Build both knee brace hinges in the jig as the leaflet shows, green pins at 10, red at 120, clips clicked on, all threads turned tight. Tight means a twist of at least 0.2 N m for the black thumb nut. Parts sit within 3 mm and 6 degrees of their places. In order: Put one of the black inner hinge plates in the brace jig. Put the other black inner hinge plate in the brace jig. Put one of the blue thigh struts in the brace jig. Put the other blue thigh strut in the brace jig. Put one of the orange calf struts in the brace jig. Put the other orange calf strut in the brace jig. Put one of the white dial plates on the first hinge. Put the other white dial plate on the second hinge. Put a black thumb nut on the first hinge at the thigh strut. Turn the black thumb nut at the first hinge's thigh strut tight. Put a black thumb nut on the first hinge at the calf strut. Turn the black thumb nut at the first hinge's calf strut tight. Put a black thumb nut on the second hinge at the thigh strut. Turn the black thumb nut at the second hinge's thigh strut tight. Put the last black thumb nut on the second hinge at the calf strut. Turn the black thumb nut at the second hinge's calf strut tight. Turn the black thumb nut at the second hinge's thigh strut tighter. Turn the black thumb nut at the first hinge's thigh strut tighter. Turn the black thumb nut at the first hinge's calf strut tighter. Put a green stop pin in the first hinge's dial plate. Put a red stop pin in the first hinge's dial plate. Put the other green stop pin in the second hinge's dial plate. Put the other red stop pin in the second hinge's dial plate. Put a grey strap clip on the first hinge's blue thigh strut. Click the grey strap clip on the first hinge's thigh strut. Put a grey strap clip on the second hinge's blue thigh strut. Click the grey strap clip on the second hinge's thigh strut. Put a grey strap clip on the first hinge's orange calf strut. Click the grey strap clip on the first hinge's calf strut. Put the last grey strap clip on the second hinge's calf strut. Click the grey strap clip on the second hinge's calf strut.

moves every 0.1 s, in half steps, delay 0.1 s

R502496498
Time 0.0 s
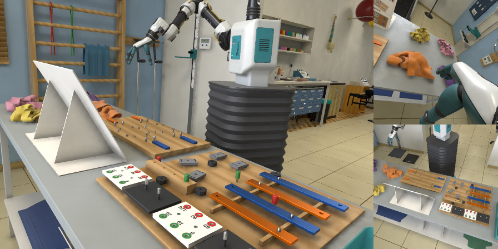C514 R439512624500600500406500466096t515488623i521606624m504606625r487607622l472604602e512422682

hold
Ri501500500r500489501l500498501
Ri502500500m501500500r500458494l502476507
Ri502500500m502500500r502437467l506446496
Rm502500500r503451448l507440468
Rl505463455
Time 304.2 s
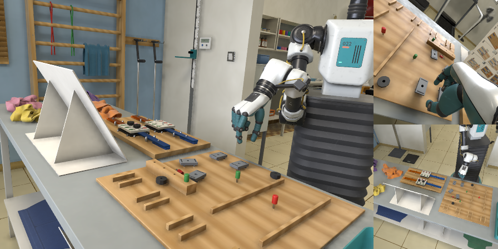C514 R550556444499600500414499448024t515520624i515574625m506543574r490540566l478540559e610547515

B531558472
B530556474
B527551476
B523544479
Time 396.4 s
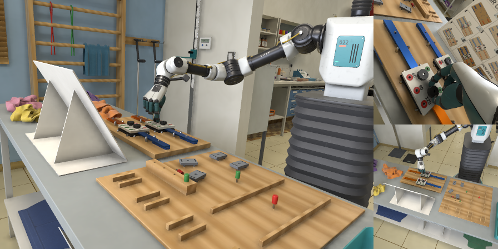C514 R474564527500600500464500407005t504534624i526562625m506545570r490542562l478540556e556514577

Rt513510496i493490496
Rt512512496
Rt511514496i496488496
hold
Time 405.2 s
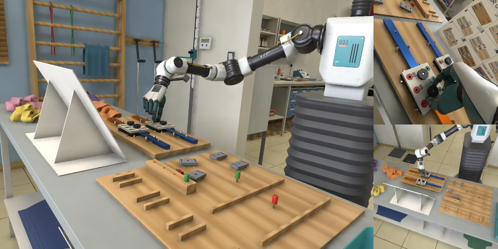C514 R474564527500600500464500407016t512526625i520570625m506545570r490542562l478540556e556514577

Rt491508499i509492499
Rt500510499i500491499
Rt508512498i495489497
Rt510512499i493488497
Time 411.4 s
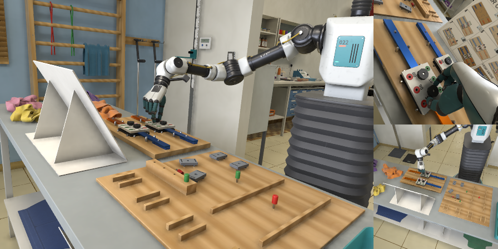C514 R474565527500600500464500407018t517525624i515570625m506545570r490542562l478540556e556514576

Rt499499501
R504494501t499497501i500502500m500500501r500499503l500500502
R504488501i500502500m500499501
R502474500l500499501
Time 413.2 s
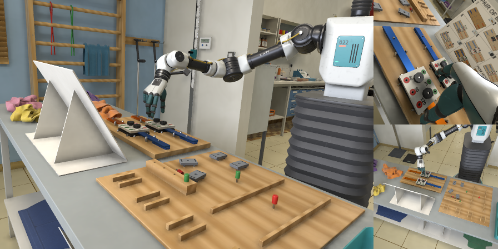C514 R474558527500600500464500407095t515490624i523604625m505596626r490540566l479539559e555511579

hold
hold
Rt500510502i500494501m500494500
Rt500517502i500488501m500488500
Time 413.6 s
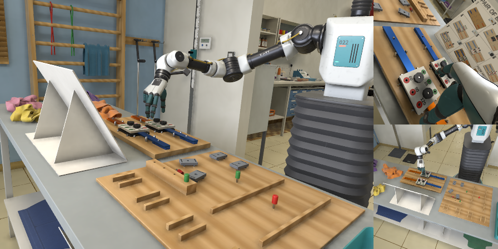C514 R474558527500600500464500407096t515488623i523605625m507606626r490540566l479539559e555511579

Rt500515501m500489500
Rt500510500i501494499m500489500
Rt500509500i501493499m500489500
Rt500512500i500490500m500488500
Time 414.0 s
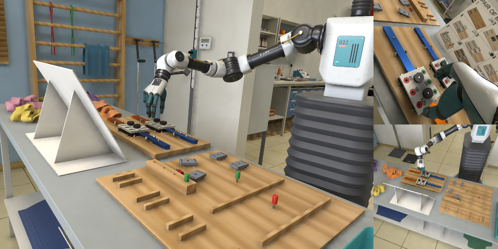C514 R474558527500600500464500407067t515507625i524590626m507589626r490540566l479539559e555511579

Rt500511500i500490500m500488500
Rt500509500i500489500m500488500
Rt500507500i500489500m500493500
Rt500502500i500495500m500494500
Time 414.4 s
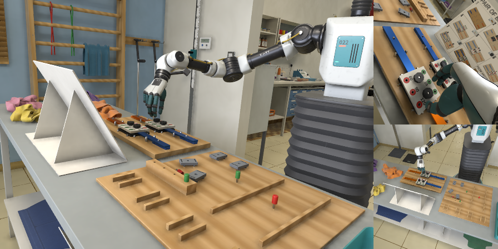C514 R474558527500600500464500407043t515519625i524578626m507576626r490540566l479539559e555511579

Ri500498500m500499500
Rt500504499i500497499m500496499r500500499
R502498500t500501500i500498500m500499500r500501500
R504512499498496500500t500505499i500497499m500497499r500500499
R504526497498492500500t499500500i500499500m499500500r499500500
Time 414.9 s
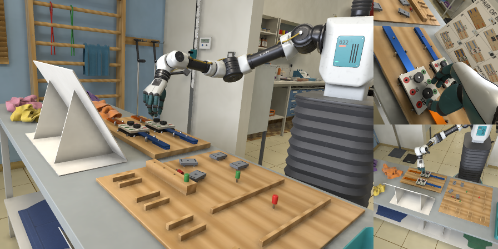C514 R474558527500600500464500407034t515522625i524572625m506571625r490540566l479539559e555511579

R504530497t499500500m499500500
R502522500t500499500m500501500
hold
R504500499r501500500
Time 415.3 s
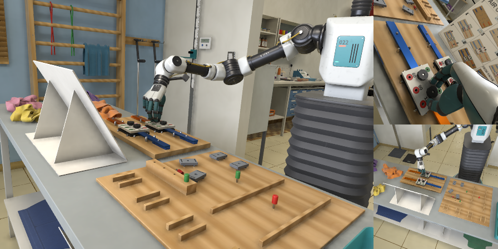C514 R474564527500600499467499405033t515523624i524571625m506571625r489540566l479539559e555514576

hold
hold
Rt500505500i500495500m500496500
hold
Ri500495500m500496500
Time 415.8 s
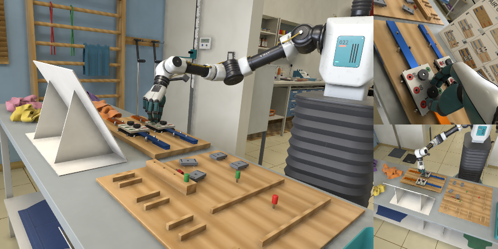C514 R474564527500600499467499405031t515524624i524570625m506570625r490540566l479539560e555514575

Rt500504500i500495500m500496500
Rt500504500i500495500m500496500
Rt500499500i500497500m500496500
Ri500501500m500498500
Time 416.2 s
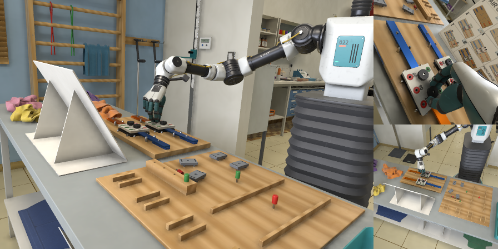C514 R474564527500600499467499405021t515528625i524564626m506565625r490540566l479539560e555514576

Rt501512497i499494498m500496498r500500499l500500499
Rt502524492i498488496m500491496r500500497l500500497
Rt502524492i498488496m499490496
R502494502500510500500t502521493r500500497l501500497
R502494502500532500500r500500497
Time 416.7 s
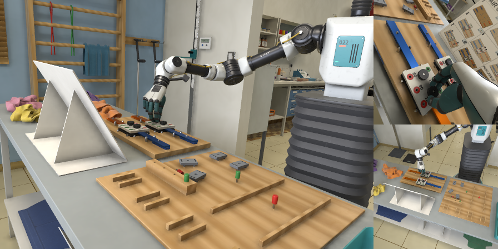C514 R474564527500600499467499406018t515530624i524563625m506563625r491540563l479539557e555514576

R502496502502550500500l501501498
R504496499500556500500r499500497l500500498
R504494499500556500500t506522493i498488496l500500498
R502494500500558500500t508525491i497487496m500489495r500501497l500500498
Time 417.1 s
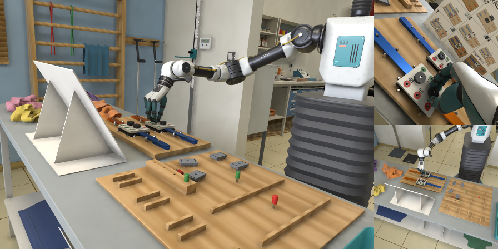C514 R474564527500600500435500424017t510531623i525562625m505563625r490540559l479540554e560515583

R502494500500558500500t510527490i497486495m500487494l500501498
R502496500500558500500t512528489i496485495m500486494r500501498
R502496500500558500500t514528489r499501499l500501499
R504496499500560500500t516528489l500501499
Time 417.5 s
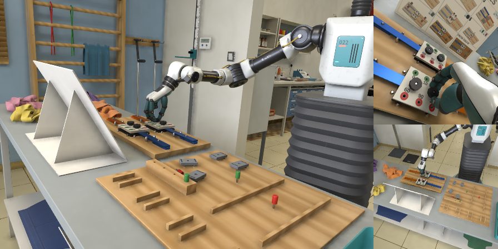C514 R474564527500600499411500454015t506531623i524560625m506563625r490541557l478541552e563519583

R504494501500560500500
R504494501500558500500t518529488r500501499
R504494501502550500500
R504494499502536500500t519528488i497485493r500502499
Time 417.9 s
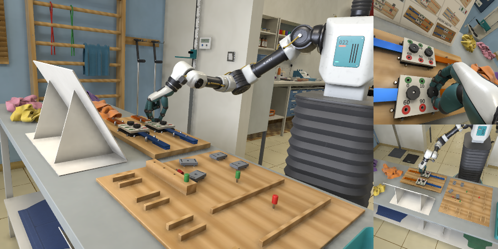C514 R474564527500600499401500490014t507533623i524562626m506561624r490542556l478542551e565527576

R504494499502526500500
R504496499500522500500t520528489i496483493m500489495
R502496500500500500500
Rt521527488i496481492m500491495
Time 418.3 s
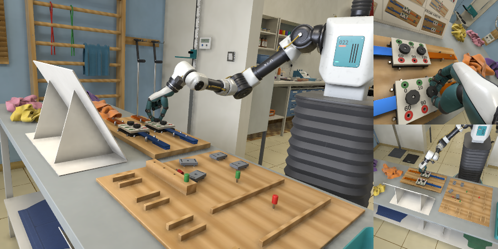C514 R474564528500600499400500504012t508534623i524563625m506558623r490543556l478542551e566529572

hold
R504496491i498480492m499496498
hold
R502496498500500500500t516526489i497478492m500498500
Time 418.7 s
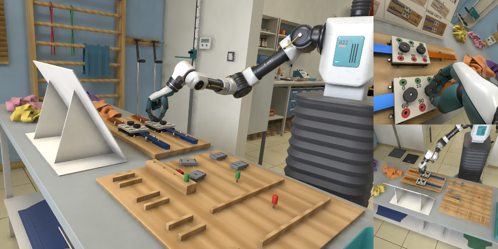C514 R474564529500600500400500499010t513535623i524564625m505555621r490543556l478542551e565528574

Ri496477491m500501501
Rt515524490i495478492m500498499
hold
hold
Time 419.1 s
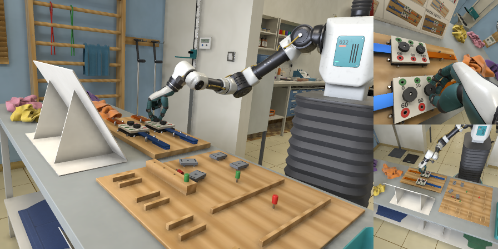C514 R474564529500600500400500499009t514534623i523565626m505553621r490543556l478542551e565528574

R502498487498486500500t508513496i500489497m501500500
R503496485498476500500t500501500i502500500m500502501
R503496485498472500500t500498500i502502500m500504501
R504496487498476498500t501497500i501504500m500506502
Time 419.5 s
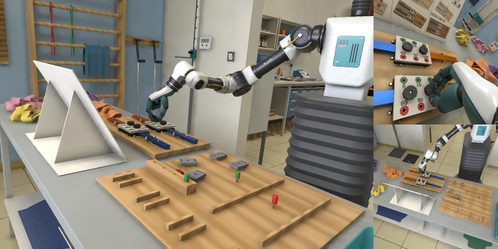C514 R474564529499600500401499488012t513533623i524567626m505552620r490543556l478542551e565526577

Rt502490500i500508499m500515503r500499502l500499501
R502496487498486500500t502489501i500507499m501520505r500500504l501497503
R502498487498460500500t501493501i500503500m501524506r500499504l501498505
R501500492500426500500i500498500m501518504r500497504
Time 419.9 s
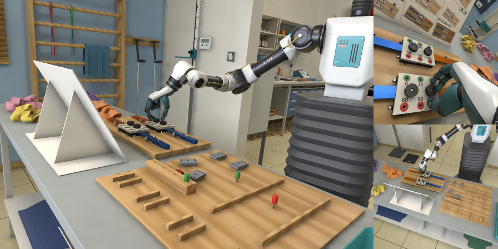C514 R474564527500600499404500473035t515522624i524574625m506570624r490543559l479539554e564524580

R500498500500414500500m500502501r500497504l500500502
R500496502498416500500t500501500m500496500r500499504l500500502
R502494502498422500500m500495500r500501503
R502494502500424500500r500500502l500500502
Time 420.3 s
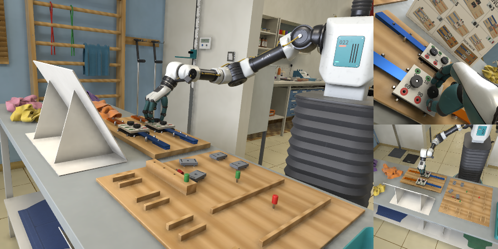C514 R474565527500600500429500430035t515522624i524571625m506573625r490540564l478539557e561516584

R502494500500424500500r500500502
R503496493498438500500l501500502
R504496487498466500500
R506496489500488500500
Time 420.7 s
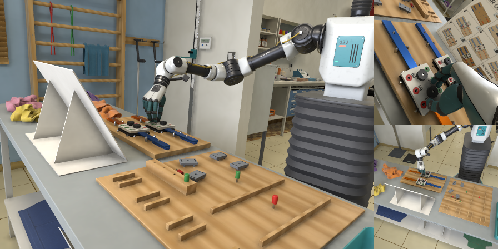C514 R473564526500600499466499406034t515523624i524571625m506571625r490540566l479539559e556514576

hold
hold
hold
R502496498t501501500
hold
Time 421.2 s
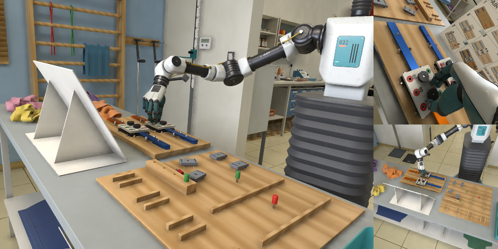C514 R474564525500600500469500405034t514522624i524571625m506571625r490540566l479539560e555515574

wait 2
Rt500502500
R504496501
Rt501503499
R502496502
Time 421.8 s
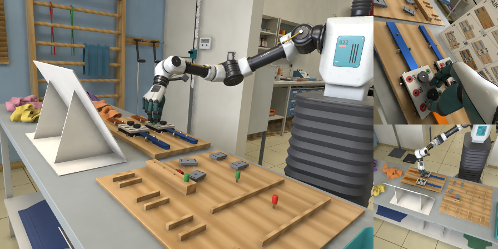C514 R474564525500600500469500405035t515521625i524571625m506571625r490540566l479539560e555515573

hold
hold
Rt500502500
Rt499500500i500495500m500495500
Rt499499500
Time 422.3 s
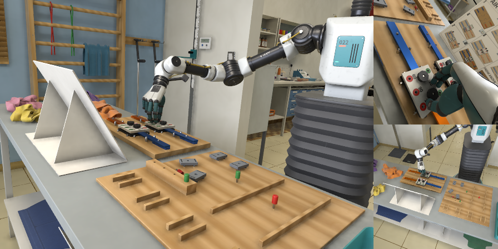C514 R474564526500600500469500405033t516522624i524570625m506570625r490540566l479539560e555515573

Ri499495500m500495500
Ri499495500m500495500
Ri500495500m500495500
Ri500495500m500495500
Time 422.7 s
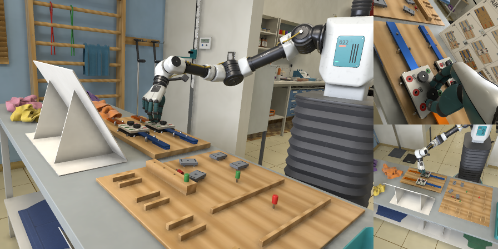C514 R474564525500600500469500405028t515521624i523564625m506564626r490540566l479539560e555515573

Ri500495500m500495500
Ri500495500m500495500
Ri500495500m500494500
Ri500494500m500499499
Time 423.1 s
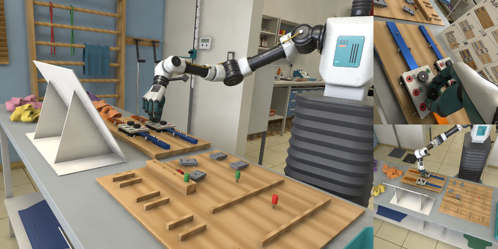C514 R474564525500600499469500405022t515521624i524558626m506558626r490540566l479539560e555515573

Rt500507499i499497499m500497498
Rt502520496i498493497m500492496r500500497l500500498
Rt502525494i498491495m499489495
Rt502523494r500500497l501500497
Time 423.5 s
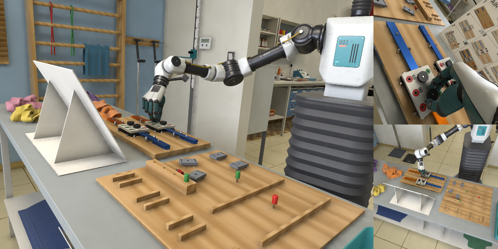C514 R474564525500600500469500405019t515523624i523556626m506557625r490540565l479539558e555515573

R504496499500504500500t501523494i498488496m499488495r500500497
R502496500500522500500r500500497l501501497
R502496502502542500500r500500497
R504496501502554500500
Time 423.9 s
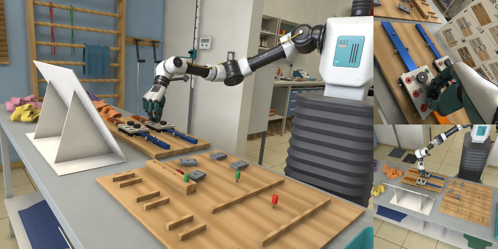C514 R473564525501600500460500408018t515523624i524555626m506557626r490540561l479540555e556515575

R504496501500558500500i498491496r500501497l500500498
R504496499498558500500t506525493i498491496m500486493l500500498
R504496499500558500500t509528492i497490496m499484492r500501497l500500498
R504496499500558500500t511530490i497490495m498481490l500501499
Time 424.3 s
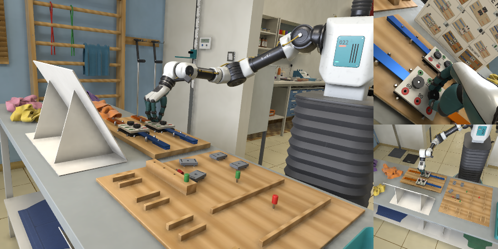C514 R474564525501600499425500434016t509525624i524552625m507559626r490541558l479540552e561517582

R504496501500556500500t512531489i497490495m498480489r499501498l500501499
R502496502500544500500t513531489m497479489
R504496501502530500500t515531489m494478488r500501499l500501499
R504496501502522500500t518530489i498491496r500501499
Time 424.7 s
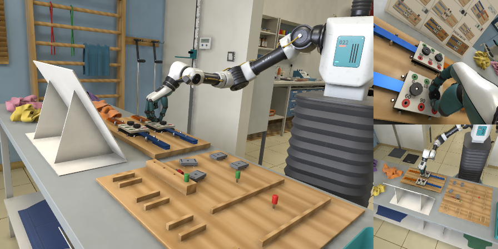C514 R474564525500600499410500457015t506526623i523551624m510560626r490542556l478541551e563521581

R502496502500520500500
R502496502500494500500t520530489m498475487
hold
Rt520530489m500476487
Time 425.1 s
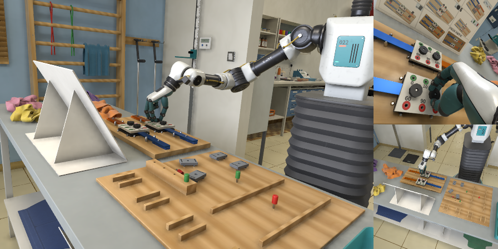C514 R474564525500600500409500459015t508527623i524552624m505560627r490543556l478542551e564523580

hold
hold
R504496497500492500500t512517496i498494498m501487494
R504496497500480500500t501502500i500499500m500499500
R504496499500476500500t500498500i500502500m500502500
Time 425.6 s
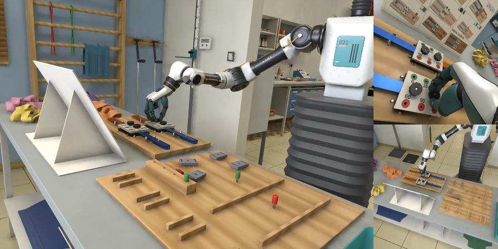C514 R474564525500600500410500456015t508526623i524552624m504560627r490543556l478542551e563521581

R502496500500480500500t500497500i500504500m499504500
R502496500498488500500t502493500i501514500m500510499r500499502l500499501
R502494500t505492500i501517500m501511498r500499504l500498504
R504490501500500500500t506496501i500513501m502506499r500498507l500499503
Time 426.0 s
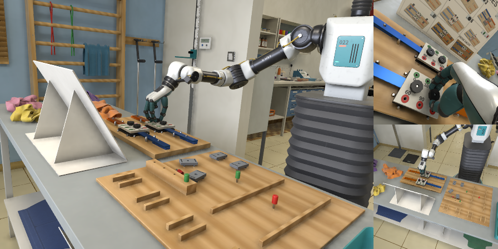C514 R474564525500600499417500444025t508522624i524558625m504566627r490542556l478542551e562519582

R502482500t504503501r500499506l501499505
R502462500502498500500i499501500m501499500
R504448497500492500500t501504500r500500502l500500503
R507456495500482500500t501502500r500500502l500500502
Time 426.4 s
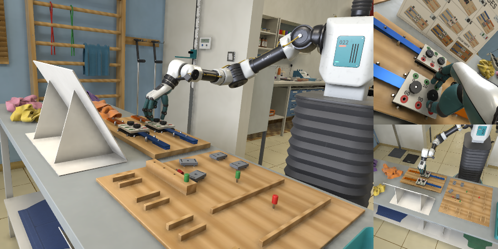C514 R474561525500600500418500443036t514520625i524571626m506572626r490541563l479540556e561517583

R511480494500472500500r500500502
R513494492500464500500r500500502
R510496490500462500500l500500501
R512496490500460500500
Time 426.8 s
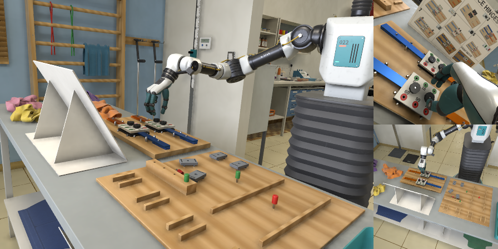C514 R475556524500600500428500430034t515522625i524571625m506572625r490540566l478540558e559512585

R512496490500460500500
R513496492500462500500
R512496490500462500500
R512496490500462500500
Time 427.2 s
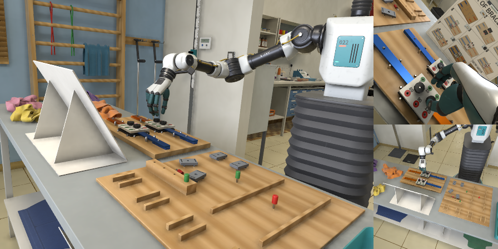C514 R477556522500600500450500414034t515522625i524571625m506572625r490540566l478540559e557512582

R512496490500460500500
R512496490500460500500
R512496490500460500500
R513496492500462500500
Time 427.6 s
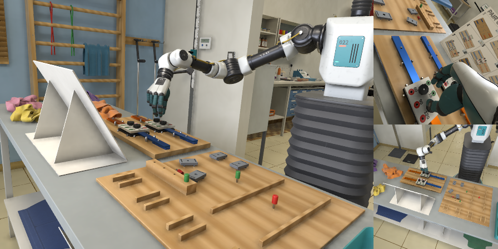C514 R479556520500600500478500402034t515522625i524571625m506572625r490540566l478540559e554513574

R515496491500462500500
R513496492500464500500
R511496492500468500500
R509506494500478500500
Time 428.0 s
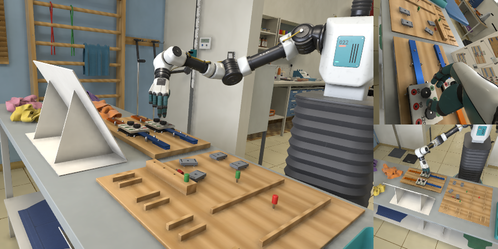C514 R481556518500600500501500400034t515522625i524571625m506572625r490540566l478540559e553513568

R508514497500488500500
R506524499
R502526502
R502524502
